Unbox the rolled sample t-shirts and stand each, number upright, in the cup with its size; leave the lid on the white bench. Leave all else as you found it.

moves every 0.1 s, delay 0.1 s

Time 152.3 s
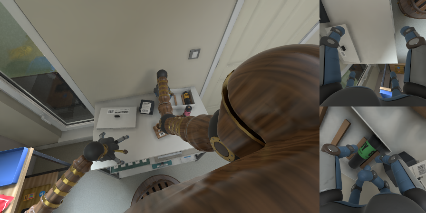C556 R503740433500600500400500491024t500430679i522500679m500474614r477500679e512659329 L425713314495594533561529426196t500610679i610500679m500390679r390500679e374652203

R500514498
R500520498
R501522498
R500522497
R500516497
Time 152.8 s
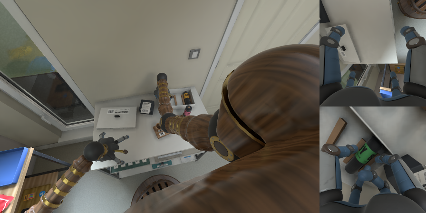C556 R503748433500600500400500491024t500430679i522500679m500474614r477500679e513659330 L425713314495594533561530426196t500610679i610500679m500390679r390500679e374652203

R501509498
R501503499
Ri501499501
R500500498i502499502
Ri503499502
Rt500514500i503499501
Rt500522500i503500500
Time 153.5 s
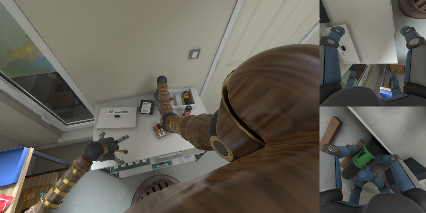C556 R503754433500600500400500491024t500430679i522500680m500474614r477500679e514658331 L425713314495594533561530426196t500610679i610500679m500390679r390500679e374652203

hold
Rt500512499i503500500
Rt500513498
Rt500519495i504496500
Rt500525492i504494501
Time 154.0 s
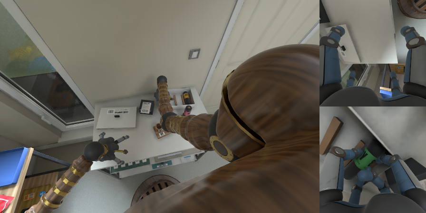C556 R504754433500600500400500491007t500447680i522502678m500474614r477503679e513658331 L425713314495594533561530426196t500610679i610500679m500390679r390500679e373652203

Rt500518494i503492501
Rt500505499i502490502
Rt500499500i500488501
Ri498487501
Rt500503499i497489500
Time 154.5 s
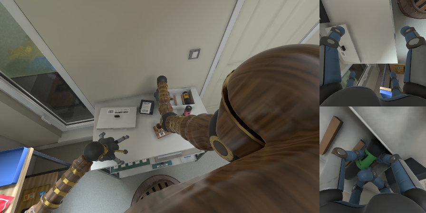C556 R503754432500600500400500491004t500450680i524500680m500474614r477504679e513658331 L425713314495594533561530426196t500610679i610500679m500390679r390500679e374652203

Ri497492499
R501498499t500505499i497496498
R501489500i499499497
R501477500501501500500i499502498
R501464499503505500500i500502499
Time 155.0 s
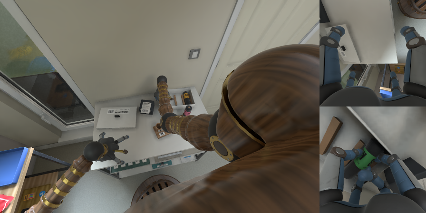C556 R503752432500600500400500491008t500447680i522497679m500474614r477502679e513659330 L425713314495594533561529426196t500610679i610500679m500390679r390500679e374652203

R500457498505509500500
R500459496506513500500i501500501
R501465495507516500500
R503471494508517500500
R503474494508518501500
